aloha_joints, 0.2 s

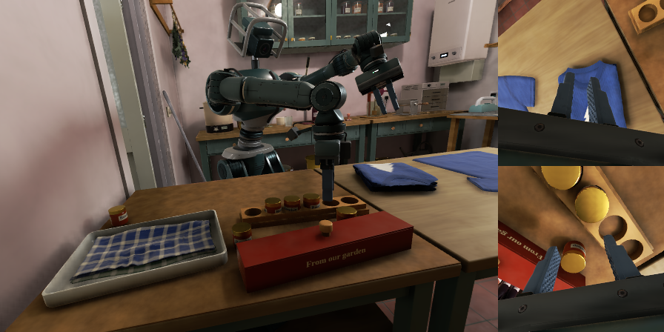R joints 90 33 -102 50 -83 80 -12, 614 -322 899, 2 -1 -100, -47 88 -2, 57. L joints 106 2 -100 58 -87 67 -18, 631 -48 1066, 43 -19 -88, -88 -30 -36, 18. Torso joints 385. Base. Camera 888 -768 1105, -76 60 -26, 64 77 -8
[1.841, 0.042, -1.743, 1.004, -1.514, 1.166, -0.318, 0.17, 1.566, 0.582, -1.782, 0.876, -1.453, 1.389, -0.206, 0.52, 0.385, 0.000, 0.000, 0.000]

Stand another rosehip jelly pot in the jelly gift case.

[1.841, 0.042, -1.743, 1.004, -1.514, 1.166, -0.318, 0.17, 1.546, 0.602, -1.744, 0.864, -1.454, 1.267, -0.159, 0.52, 0.385, 0.000, 0.000, -0.001]
